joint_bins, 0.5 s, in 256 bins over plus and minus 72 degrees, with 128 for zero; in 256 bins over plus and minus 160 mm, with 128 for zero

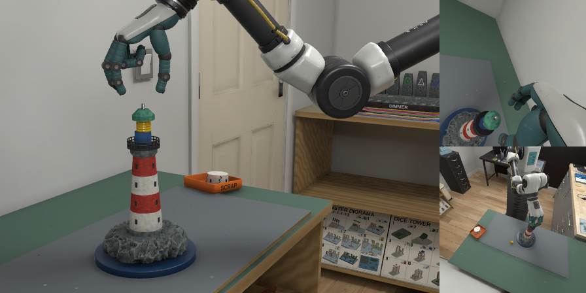R joints 54 12 82 11 -99 -3, 626 -314 1160, 0 -2 -100, 100 1 0, 51, tips 15 14 125, 24 80 126, 6 80 126, -10 40 66, -22 40 59. Torso joints 432. Base. Camera 763 613 1268, -28 -93 -22, -96 28 1

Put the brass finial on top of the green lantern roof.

116 149 115 156 149 111 135 128 128 128 128 128 128 128 128 128 128 128 128 128 128 128 128 128 128 128
